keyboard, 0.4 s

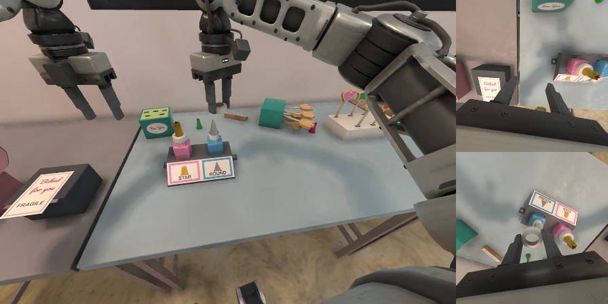R -23 177 379, 0 100 0, -69 0 -72, 39. L -293 174 327, 0 100 0, 100 0 -1, 59. Base. Head -16 42. Camera 378, 0 67 74, 100 0 0

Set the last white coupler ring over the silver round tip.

R> a15 f13 s2 q6 x6
